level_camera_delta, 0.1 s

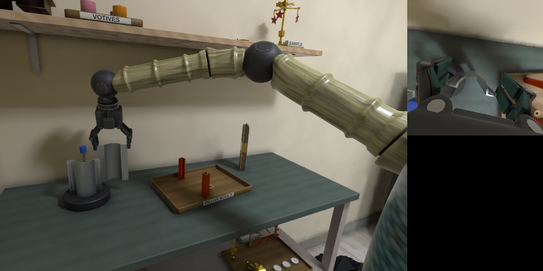R -319 273 797, -7 96 28, 96 -1 27, 99. Base. Camera 453, 1 27 96, 100 -5 0

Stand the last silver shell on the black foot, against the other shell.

R466500493501500501489 B500500500
